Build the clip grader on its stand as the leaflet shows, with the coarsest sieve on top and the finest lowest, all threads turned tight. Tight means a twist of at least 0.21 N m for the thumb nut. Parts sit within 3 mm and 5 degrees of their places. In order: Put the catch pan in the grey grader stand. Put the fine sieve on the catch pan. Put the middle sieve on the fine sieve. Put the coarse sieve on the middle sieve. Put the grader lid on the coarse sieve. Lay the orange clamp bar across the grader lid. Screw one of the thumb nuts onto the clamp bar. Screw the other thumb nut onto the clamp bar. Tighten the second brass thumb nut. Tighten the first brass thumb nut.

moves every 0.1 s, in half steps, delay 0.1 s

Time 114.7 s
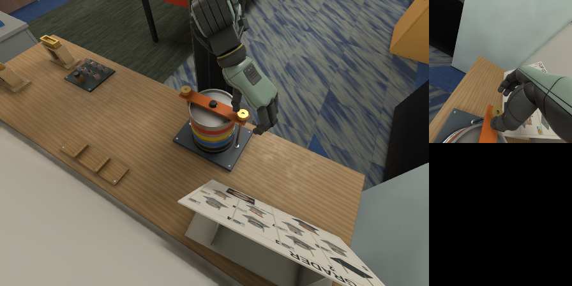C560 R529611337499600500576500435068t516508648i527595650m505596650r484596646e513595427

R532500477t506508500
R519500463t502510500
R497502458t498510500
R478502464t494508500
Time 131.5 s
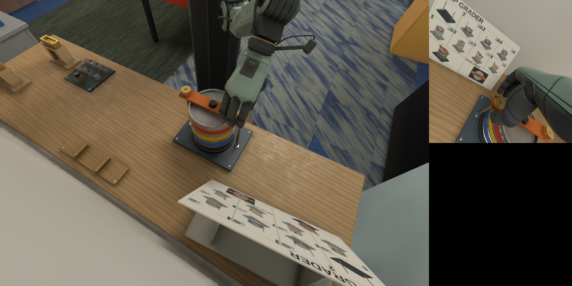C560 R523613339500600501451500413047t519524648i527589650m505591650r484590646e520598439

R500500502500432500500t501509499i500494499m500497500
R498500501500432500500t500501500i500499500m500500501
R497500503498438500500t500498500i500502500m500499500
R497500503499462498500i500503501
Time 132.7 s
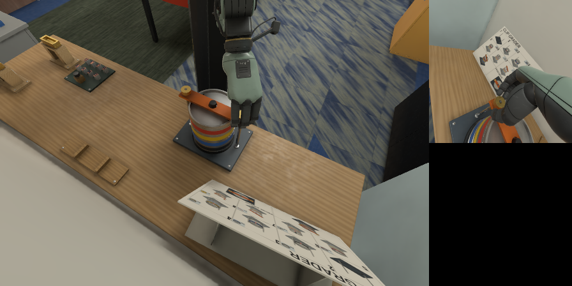C560 R523613339500600500512500401036t520528648i527583650m505584650r484584645e516599443

Rt500503500i500496500m500495500r500496500
Rt500503500i500496500m500495500r500496500
Rt500503500i500496500m500495500r500496500
Rt500504500i500501500m500501500r500496500
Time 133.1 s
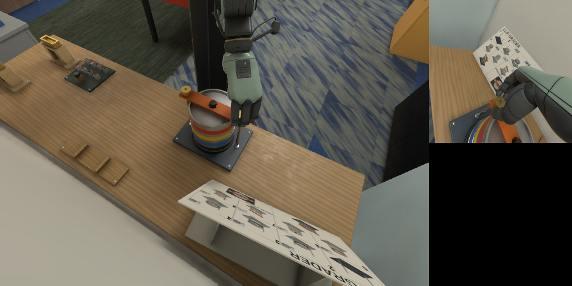C560 R523613339500600500512500401027t520532648i527578650m505578650r484578645e516599443

Rr500496500
Rt499504500r500496500
Rt499504500r500496500
Rt500499500m500499500r500500501
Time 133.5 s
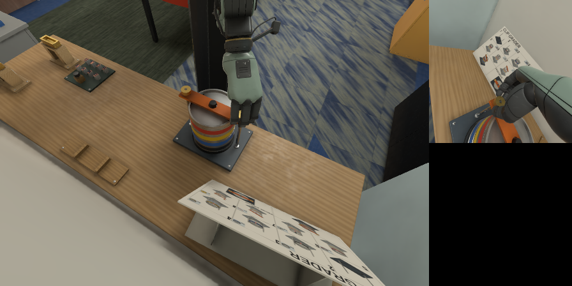C560 R523613340500600500512500401026t520535649i527580650m505580650r484573645e516599443

R500500498t501508498i500495499m500496499r500501500
Rt501514496i500492498m500495498
hold
Rt501516496i500492498m500496499
Rt501518494i499491497m500495498
Rt502521493i499489497m501494498
Rt502524491i499487496m501493497
R500498498500506500500t502526490i500486495m501492497
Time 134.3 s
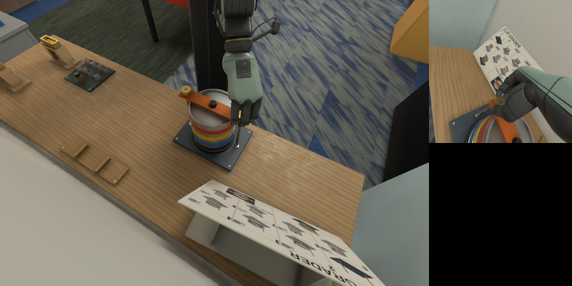C560 R523613340500600500512500401021t520538648i527577649m505579649r484574645e516599443

R499500498500516500500t502528490i500485495
R497500497500528500500i499484495m500490497
R497500497500540500500
R494500499500548502500
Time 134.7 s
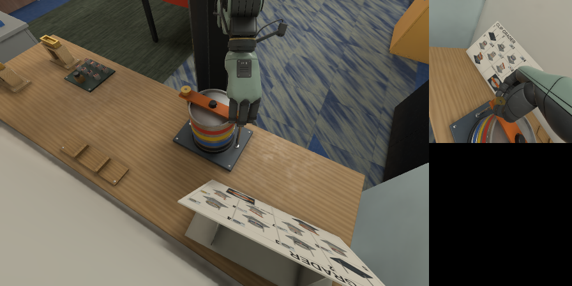C560 R523613339501600500497500400020t518538648i528576649m505579650r484574645e516599444

R492500498500552502500t507529489i499486496
R492500498500546500500
R492500500500536500500t511529489i499488496m501488495
R490500500502524500500
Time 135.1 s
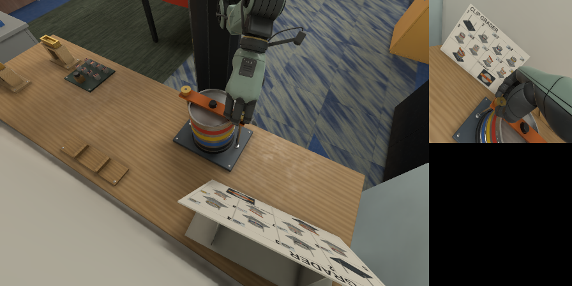C560 R524613339501600499462499408019t513539647i529574649m505580650r484574645e518599443

R490498500502514500500t513528490m501487495
hold
Rt515529489
hold
R489500502500508502500
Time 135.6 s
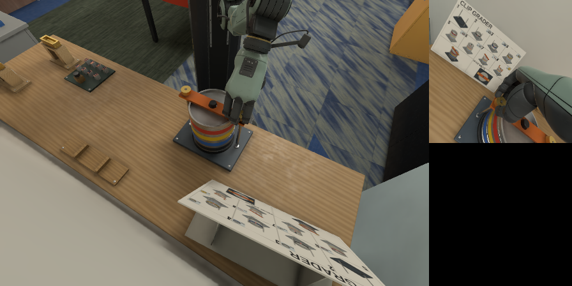C560 R524613339501600500457500410019t514538647i529574649m505580650r484574645e519599442

R490500500500514502500
R490498500502524500500t515529489
R490498500502534500500
R490500500500540500500t517529489
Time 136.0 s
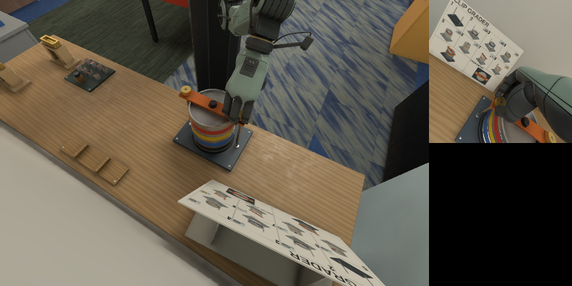C560 R524613339500600500450500413019t514538647i529574649m505580650r484574645e519599441

R489500502500542500500
R488498506501536502500t503525490i497489496m501484494r500498500
R488498509501528502500t491513495i498490497m501488497r500497500
R489498514502520500500
